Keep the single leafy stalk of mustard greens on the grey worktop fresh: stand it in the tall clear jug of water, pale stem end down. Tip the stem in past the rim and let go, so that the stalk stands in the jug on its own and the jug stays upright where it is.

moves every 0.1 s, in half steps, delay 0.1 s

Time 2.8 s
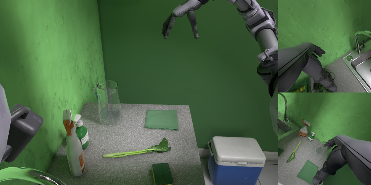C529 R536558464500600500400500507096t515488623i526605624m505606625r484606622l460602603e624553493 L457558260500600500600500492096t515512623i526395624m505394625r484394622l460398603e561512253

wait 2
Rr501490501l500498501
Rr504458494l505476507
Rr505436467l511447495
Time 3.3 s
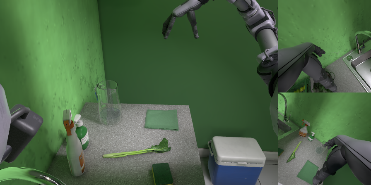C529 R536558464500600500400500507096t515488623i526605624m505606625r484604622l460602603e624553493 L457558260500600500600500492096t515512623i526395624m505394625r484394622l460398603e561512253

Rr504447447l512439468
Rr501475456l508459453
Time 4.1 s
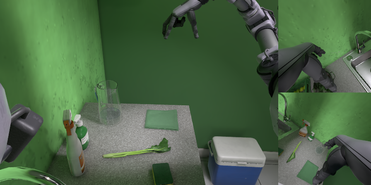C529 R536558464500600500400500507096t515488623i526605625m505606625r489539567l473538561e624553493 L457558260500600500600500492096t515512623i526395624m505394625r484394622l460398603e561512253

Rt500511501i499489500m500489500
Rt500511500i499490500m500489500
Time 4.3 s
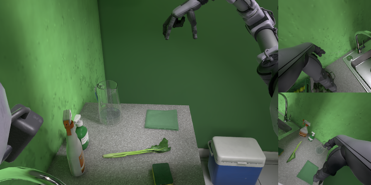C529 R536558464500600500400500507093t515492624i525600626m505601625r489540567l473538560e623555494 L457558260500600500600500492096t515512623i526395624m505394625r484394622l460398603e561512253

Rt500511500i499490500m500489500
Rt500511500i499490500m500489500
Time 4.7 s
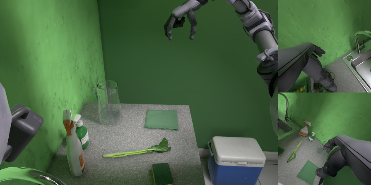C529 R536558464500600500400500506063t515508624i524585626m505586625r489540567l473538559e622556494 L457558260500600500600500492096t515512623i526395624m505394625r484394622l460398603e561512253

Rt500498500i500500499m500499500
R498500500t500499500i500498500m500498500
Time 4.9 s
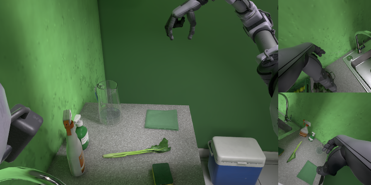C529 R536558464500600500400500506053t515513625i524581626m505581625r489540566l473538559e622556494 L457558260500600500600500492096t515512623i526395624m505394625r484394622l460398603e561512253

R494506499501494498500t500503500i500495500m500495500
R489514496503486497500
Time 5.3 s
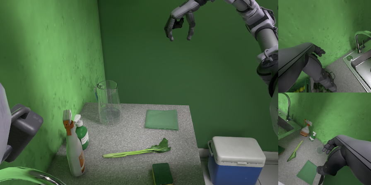C529 R535559464501600501400501503051t515513625i523579626m505579625r489540566l473538559e624553493 L457558260500600500600500492096t515512623i526395624m505394625r484394622l460398603e561512253

R466546486503458495500t500501500i500499500m500499500r500501500l500500501e469520509
R463556482503452497500m500501500l500500501e464526511
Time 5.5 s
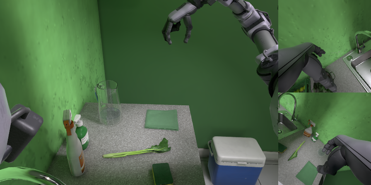C529 R532563463502600503400502491045t515517624i523577625m505576625r489540566l473538559e620556494 L457558260500600500600500492096t515512623i526395624m505394625r484394622l460398603e561512253

R456568478504444499500i500503500r500500501l500500501e458536512
R455576474503440503500e455546511
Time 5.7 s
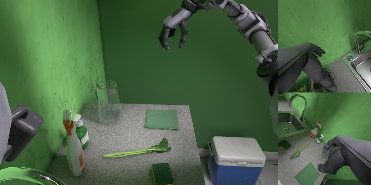C529 R529569461503600504404504474043t515518624i523576625m505576625r489541565l473538560e617558495 L457558260500600500600500492096t515512623i526395624m505394625r484394622l460398603e561512253

R454584472501436506500e455552509
R456592469498434511500e458560506
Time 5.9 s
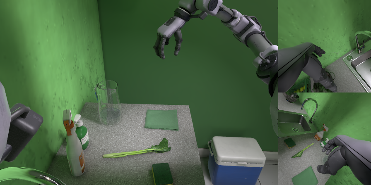C529 R524577458502600506411504454046t515516625i523577625m505577625r489540566l473538560e612563497 L457558260500600500600500492096t515512623i526395624m505394625r484394622l460398603e561512253

R455600466495432515500e462566503
R458606463494434520500
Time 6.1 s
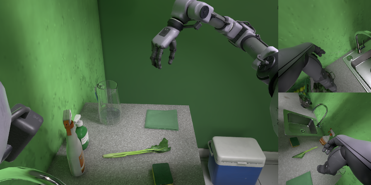C529 R519586455497600505424502435047t515516625i523577625m505577625r489540566l473538560e607569497 L457558260500600500600500492096t515512623i526395624m505394625r484394622l460398603e561512253

R462608462492438527500
R468612460491442531500
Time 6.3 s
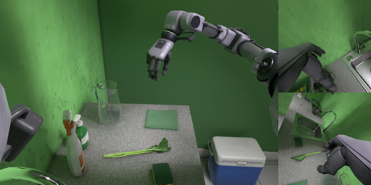C529 R515597452490600502442496419047t515516625i523577625m505577625r489540566l473538560e603577497 L457558260500600500600500492096t515512623i526395624m505394625r484394622l460398603e561512253

R474612461489448533500
R478608460488456536500
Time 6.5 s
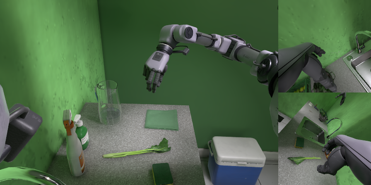C529 R512605448483598497456489411047t515516625i523577625m505577625r489540566l473538560e602584497 L457558260500600500600500492096t515512623i526395624m505394625r484394622l460398603e561512253

R484602461488464536500
R492598465490470535500
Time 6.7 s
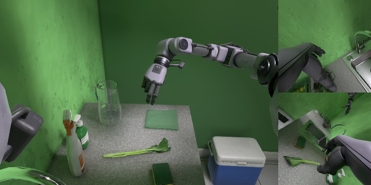C529 R508619443470594486478479405047t515516625i523577625m505577625r489540566l473538560e601593495 L457558260500600500600500492096t515512623i526395624m505394625r484394622l460398603e561512253

R496592466490474535500
R501582471491480533500
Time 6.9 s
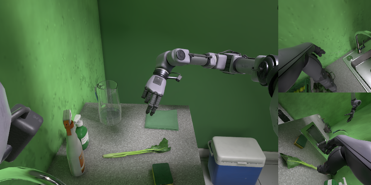C529 R507630439461589479492474404047t515516625i523577625m505577625r489540566l473538560e602601493 L457558260500600500600500492096t515512623i526395624m505394625r484394622l460398603e561512253

R504572474495486530500
R506562480496492526500
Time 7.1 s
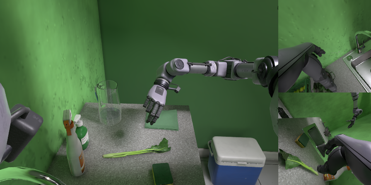C529 R506638435452583472503470405047t515516625i523577625m505577625r489540566l473538560e604608491 L457558260500600500600500492096t515512623i526395624m505394625r484394622l460398603e561512253

R506552484497494521500
R505542488498496517500
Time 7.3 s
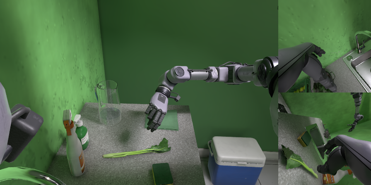C529 R507644433445578469509469405047t515516625i523577625m505577625r489540566l473538560e607612489 L457558260500600500600500492096t515512623i526395624m505394625r484394622l460398603e561512253

R504528491499498513500
R503516495500498508500
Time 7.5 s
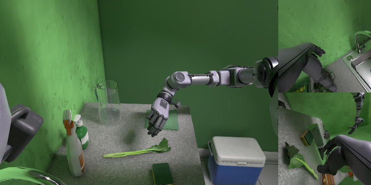C529 R507649431441574468512469406047t515516625i523577625m505577625r489540566l473538560e609615487 L457558260500600500600500492096t515512623i526395624m505394625r484394622l460398603e561512253

R501506498
hold
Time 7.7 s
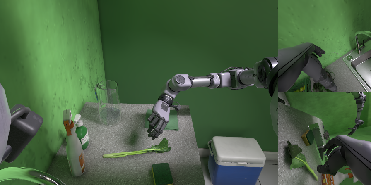C529 R507651431439572467514469406047t515516625i523577625m505577625r489540566l473538560e610617486 L457558260500600500600500492096t515512623i526395624m505394625r484394622l460398603e561512253

hold
hold
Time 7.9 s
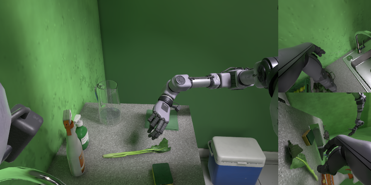C529 R507651431438572467514469406047t515516625i523577625m505577625r489540566l473538560e610617486 L457558260500600500600500492096t515512623i526395624m505394625r484394622l460398603e561512253

R495514497
R488528493
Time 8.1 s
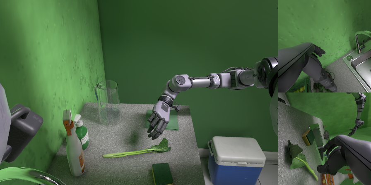C529 R507651431438572467514469406047t515516625i523577625m505577625r489540566l473538560e610617486 L457558260500600500600500492096t515512623i526395624m505394625r484394622l460398603e561512253

R483544488500502500500
R480552486
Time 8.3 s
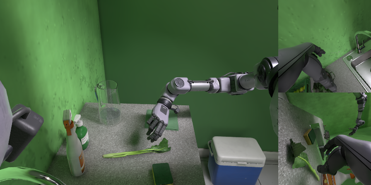C529 R506655430438571467514469406047t515516625i523577625m505577625r489540566l473538560e609622483 L457558260500600500600500492096t515512623i526395624m505394625r484394622l460398603e561512253

R481558488501502498500
R483556488501502498500t500503500i500499500m500498500
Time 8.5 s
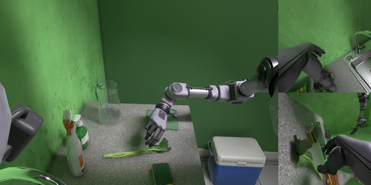C529 R504659429438571467514469406047t515516625i523577625m505577625r489540566l473538560e608630477 L457558260500600500600500492096t515512623i526395624m505394625r484394622l460398603e561512253

R486548491t500506500i500496500m500495500
R491540496t500506500
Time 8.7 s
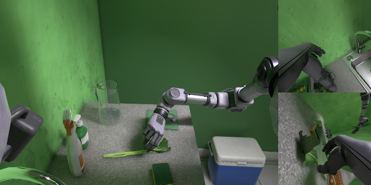C529 R502666427439572468513469406045t515517625i523577625m505576625r489540566l473538560e606637471 L457558260500600500600500492096t515512623i526395624m505394625r484394622l460398603e561512253

R494528499t500505500i500496500m500495500
R498520499t500505500i500496500m500495500
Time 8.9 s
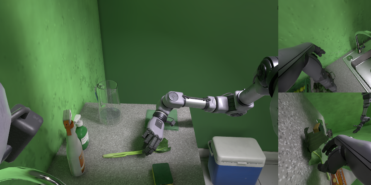C529 R501670427439572468513469406037t515521625i523574625m505573625r489540566l473538560e605640467 L457558260500600500600500492096t515512623i526395624m505394625r484394622l460398603e561512253

R500510498t500505500i500496500m500495500
R500506500t500504500i500496500m500495500
